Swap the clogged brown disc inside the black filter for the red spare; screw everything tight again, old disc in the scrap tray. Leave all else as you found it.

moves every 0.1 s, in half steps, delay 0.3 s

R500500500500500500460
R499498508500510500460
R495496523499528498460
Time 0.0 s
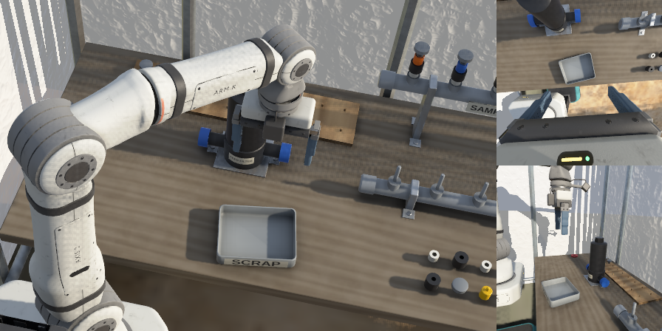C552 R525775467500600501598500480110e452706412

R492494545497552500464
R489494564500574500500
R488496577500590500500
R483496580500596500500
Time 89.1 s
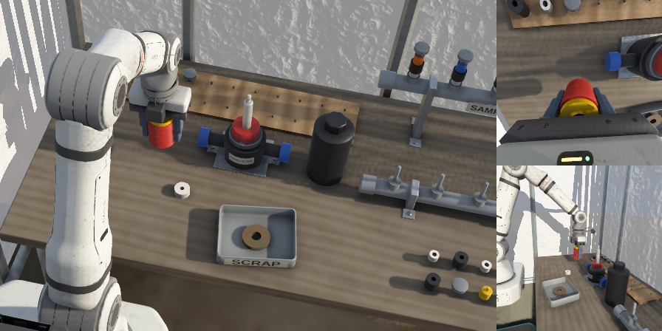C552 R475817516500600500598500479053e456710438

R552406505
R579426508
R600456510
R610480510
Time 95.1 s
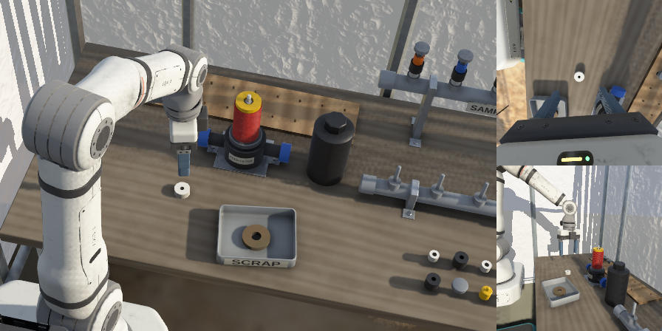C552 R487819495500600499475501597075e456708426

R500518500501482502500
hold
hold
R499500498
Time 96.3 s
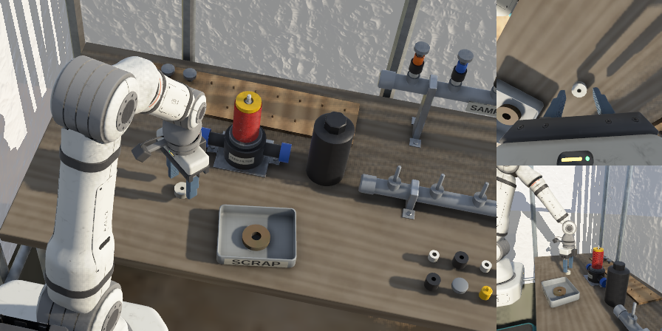C552 R486837495500600500440500580051e461711437

hold
R500500500
hold
R500500500500500500460
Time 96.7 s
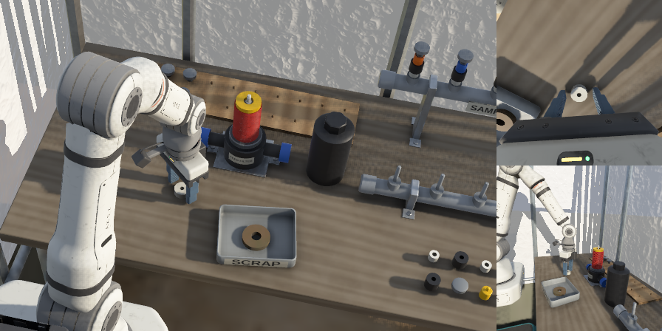C552 R486840494500600500441500580051e462711439

R500500500500500500460
R500500500500500500460
R500498500500500500460
R500498500500500500463
hold
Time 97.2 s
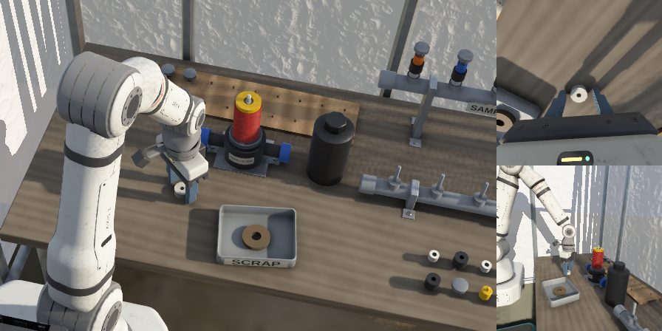C552 R486840494500600500441500580041e462711439

hold
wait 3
R500478500
R500452500
R500422500
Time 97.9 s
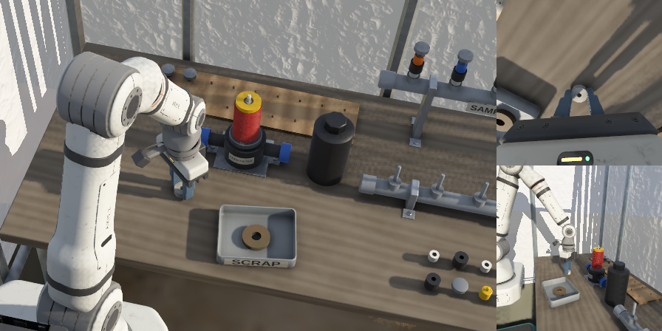C552 R486840494500600500441500580029e462711439

R500400500
R500384500
R503380500499500498500
R507384507
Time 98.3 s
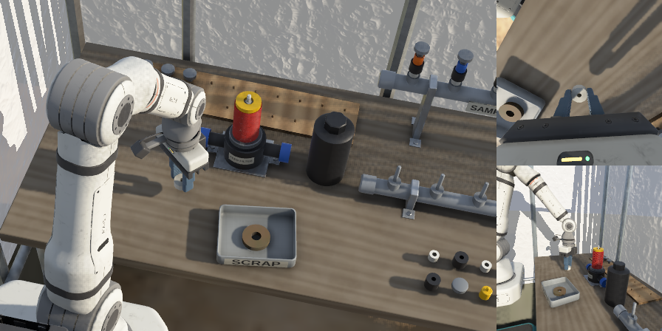C552 R486828495500600500440500580029e457708428

R516392513
R536408531500496500500
R558426547500492500500
R576456562498490501500
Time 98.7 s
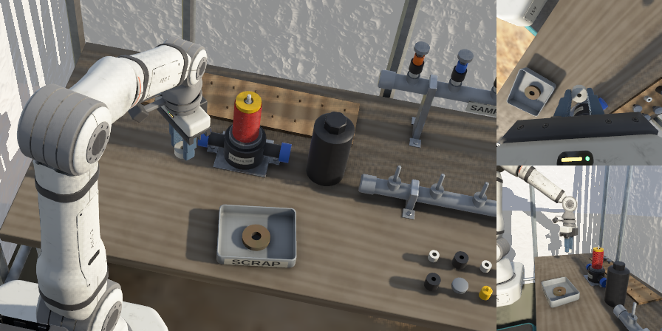C552 R487802495500600500440500580029e452706417

R583480569498490501500
R583496569500490500500
R576502562502490499500
R561506548502492499500
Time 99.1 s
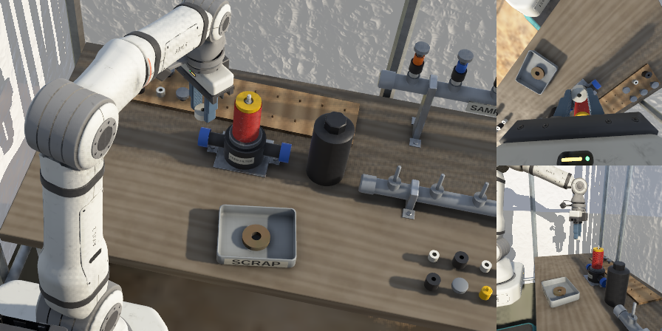C552 R500788506500600500436500577029e459708428

R545512536502494499500
R527520520
R511524509
R502516503
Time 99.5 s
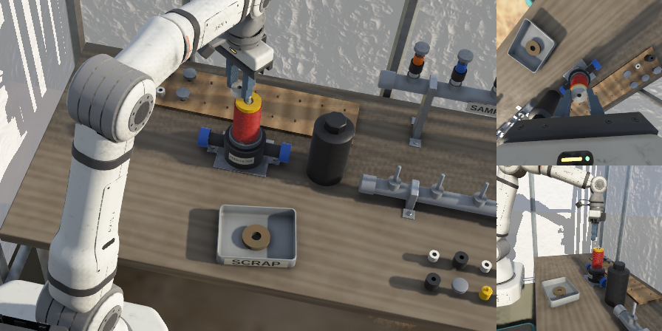C552 R515789518500600500431500572029e468713441

hold
hold
hold
R500502497
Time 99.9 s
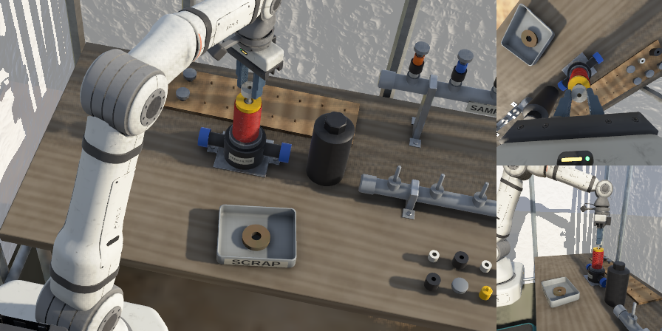C552 R517793520500600500430500572029e469714442

R500506497
R502508499
R500510500
R500510500
R500508500
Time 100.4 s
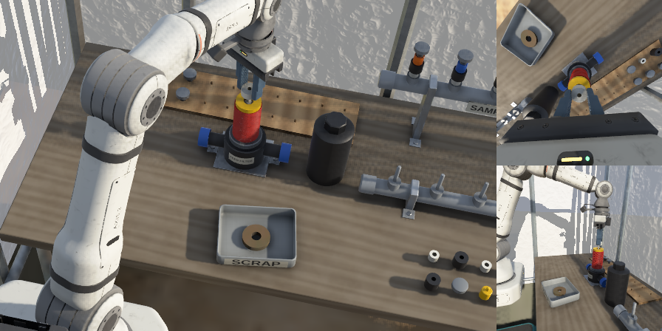C552 R517793520500600500430500572029e470714442

R500508500
R500510500
hold
R500500500
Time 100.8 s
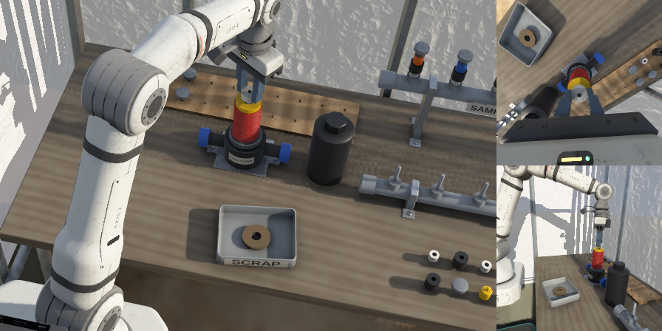C552 R517796520500600500430500572029e470714443

hold
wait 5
R500500500500506500500
R499500498500542500500
R499500498500582500500
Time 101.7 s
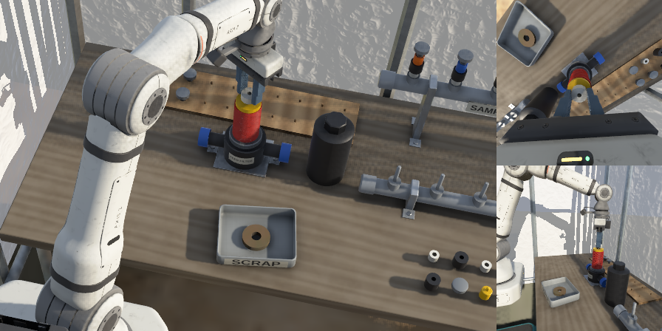C552 R517796520500600500430500572029e470714443

R499500498499600498500
R499500498499604498500
R499500498500604497500
R497500500500604497500
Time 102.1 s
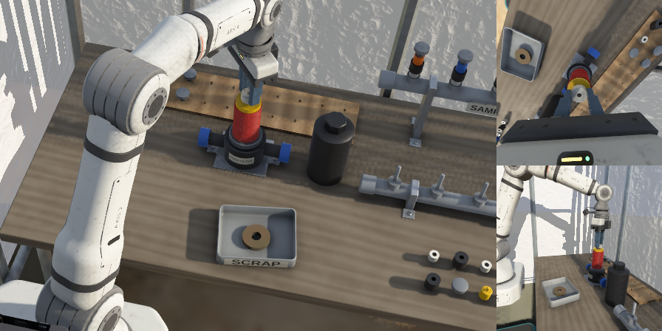C552 R517796520500600500473500596029e470714443

R497500500500604500500
R497500500500604500500
R497500500502604499500
R496500501502604499500
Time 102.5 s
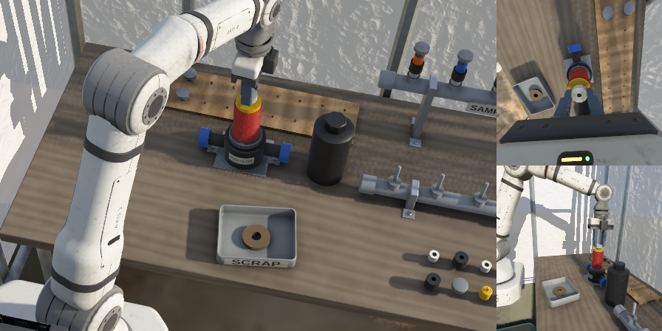C552 R517796520500600500548500588029e470714443

R496500501500604497500
R497500502500604497500
R497500502500604497500
R497500502502604499500
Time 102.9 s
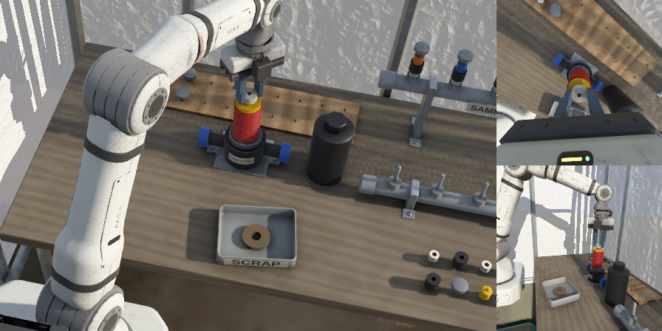C552 R517796520500600500596500529029e470714443

R497500502502604499500
R498500504500604497500
R498500504500604497500
R498500504500604497500
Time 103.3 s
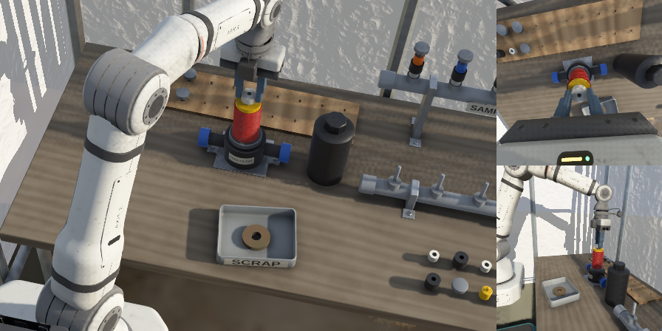C552 R517797520499600500588500453029e470714443

R500500503500604497500
R500500503500604497500
R500498503500604497500
R500498503500604497500
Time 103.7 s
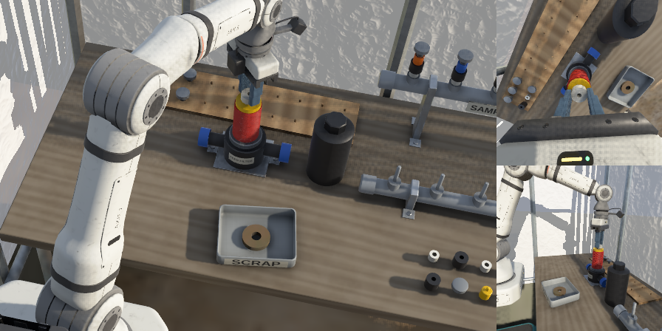C552 R517797520500600500530500405029e470714443

R500498503500604497500
R501498502500604497500
R501498502500602497500
R501498502500604497500
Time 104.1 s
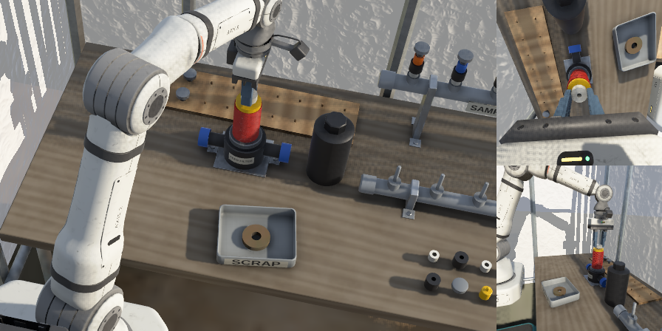C552 R517797520500600500455500411029e470714443

R501498502500604497500
R501498502500604497500
R500498500500604497500
R500498500500596497500
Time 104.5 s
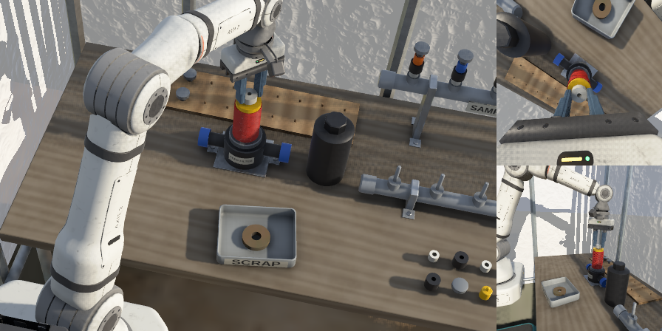C552 R517797520499600500405499468029e470714444

R500498500500560497500
R500498500500522497500
hold
hold
